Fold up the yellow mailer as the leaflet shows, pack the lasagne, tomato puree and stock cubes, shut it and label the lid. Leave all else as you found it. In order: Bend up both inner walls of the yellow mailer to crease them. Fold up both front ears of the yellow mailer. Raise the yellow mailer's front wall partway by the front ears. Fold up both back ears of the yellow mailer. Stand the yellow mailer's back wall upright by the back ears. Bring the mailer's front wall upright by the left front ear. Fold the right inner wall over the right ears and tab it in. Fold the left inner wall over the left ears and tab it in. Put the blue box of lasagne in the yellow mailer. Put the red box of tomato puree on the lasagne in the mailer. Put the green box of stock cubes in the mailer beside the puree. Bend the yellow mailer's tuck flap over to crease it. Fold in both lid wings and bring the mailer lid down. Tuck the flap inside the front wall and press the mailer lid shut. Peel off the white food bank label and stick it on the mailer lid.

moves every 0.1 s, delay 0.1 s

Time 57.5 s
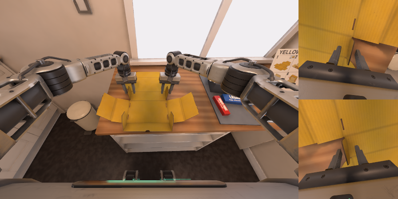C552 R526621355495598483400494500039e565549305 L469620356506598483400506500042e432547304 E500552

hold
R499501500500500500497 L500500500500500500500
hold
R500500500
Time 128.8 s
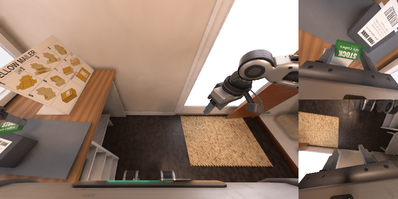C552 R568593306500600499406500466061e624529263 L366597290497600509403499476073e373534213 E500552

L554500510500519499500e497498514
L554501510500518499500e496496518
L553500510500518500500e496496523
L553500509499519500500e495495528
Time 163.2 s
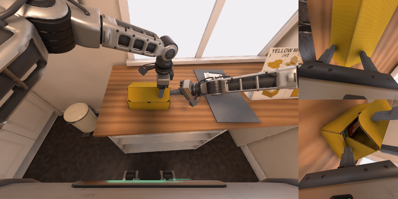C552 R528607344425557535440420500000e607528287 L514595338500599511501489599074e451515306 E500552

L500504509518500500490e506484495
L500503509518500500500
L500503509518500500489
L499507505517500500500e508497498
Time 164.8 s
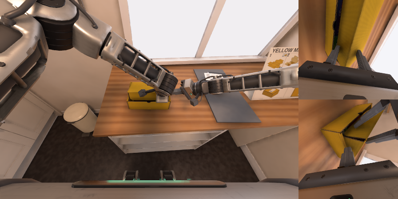C552 R529606343426557535439421500000e608526287 L513602339500582557501443582050e456513305 E500552

R524465499500500499517e511470482 L500502495485500500510
R515478500e509485486 L500503493484500500500
R506493500 L500504490482500500514
L501507489482500500500
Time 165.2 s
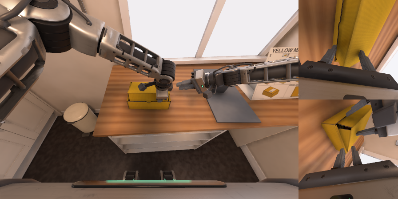C552 R538593343426558534438421500020e612515281 L513603337500594534500466594079e452515306 E500552

L501509491486500500503
L500512493491500500500
L500512496
L500512497
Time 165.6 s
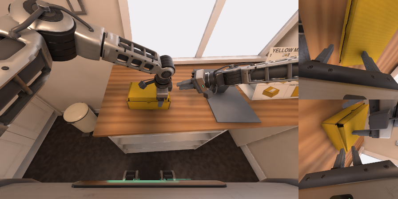C552 R538593343426558534438421500020e612515280 L513606334500598518500482598084e450520307 E500552

L500511498
L500509499
L500507500
hold
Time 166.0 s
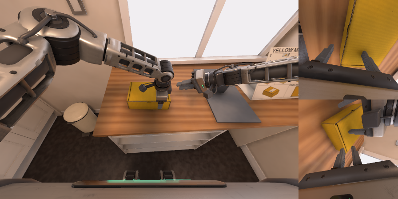C552 R538593343426558534438421500020e612515280 L513610333500598518500482598084e451523307 E500552

L500499500
L500487500e501488499
L500476500e497481498
R500500500 L500481500e497489499
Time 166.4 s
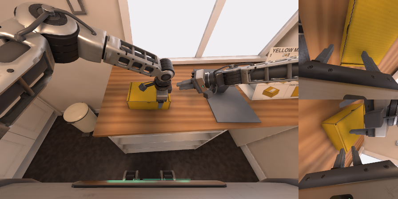C552 R538593343426558534438421500020e612515280 L513607333500598517500483598083e451521307 E500552

L500493500
hold
hold
R512493506503504506500 L486491511498500497500
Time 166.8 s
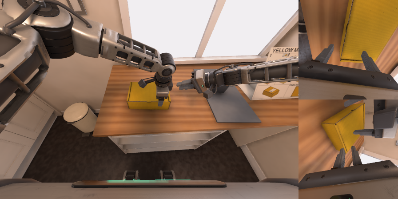C552 R538593343426558534438421500020e612515280 L513603333500599517500483599083e450518306 E500552

R525487512505508511503e523524475 L472482521495501494479
R532485514506510513500e525529469 L466479525494501492500
R532485514506511513500e520528471 L467479524494501492464
R530487512506512512500e516524474 L467479524494501492500
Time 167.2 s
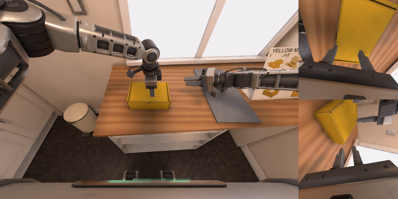C552 R548588348423543547451413501023e619523272 L502596341510599510500490599048e438518306 E500552

R527490512506513511503 L467479525494501492479
R524492511505514509500 L467479525495500492500
R523494511504515508500 L470482522495500493479
R521496510504515507500 L481489513497501496500
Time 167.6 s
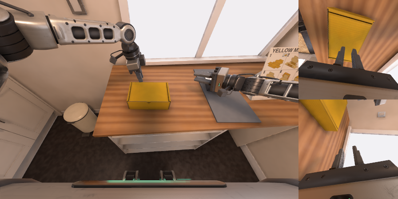C552 R560584353429527565466406502026e625532262 L488587352522598502500498600006e424519304 E500552

R519498508503516506500 L494496505
R518499508503517505500 L500500501500500500500
R517500507503516505500 L501500500
R516501507503516505500e500518489
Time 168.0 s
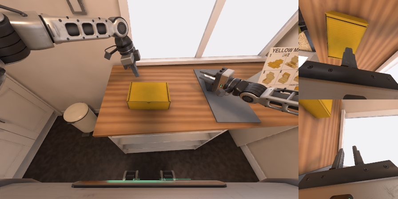C552 R567583357443519580474404504026e626539255 L484585354524597500501500600000e422520303 E500552

R515500506502516504500e499516492
R515502505502516504500
R515502506502517504500
R516503506502517504500
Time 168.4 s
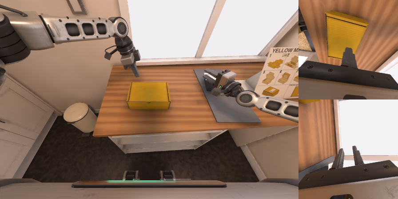C552 R574583359464512593483402506026e626545252 L484585354524597500501500600000e422520303 E500552

R517503506502517504500
R516502505502517504500
R516502504501517504500
R516503504501517504500
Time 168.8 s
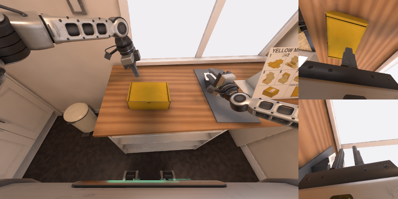C552 R581584362489508599491401507026e625548254 L485585354524597500501500600000e422520303 E500552

R516503504502517504500
R516502504502517504500
R516501504502517504500
R510501503502511503500
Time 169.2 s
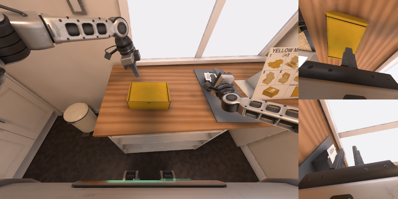C552 R588585364514506599499400506026e623552257 L485585354524597500501500600000e422520303 E500552

R504501501501504501500
R501500500500501500500
hold
L500499500
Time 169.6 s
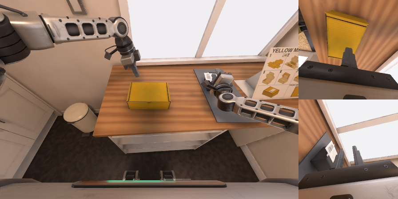C552 R590585364521505598501400505026e621554259 L485585354524597500501500600000e422520303 E500552

R500500500 L500483500
L500463500e500481497
L500452500e502475496
L500451500e503475495
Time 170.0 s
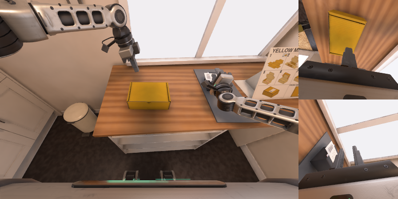C552 R590585364521505598501400505026e621554259 L484575354524597500500500600000e421517302 E500552

L500451500
L500452500
L500467500
hold
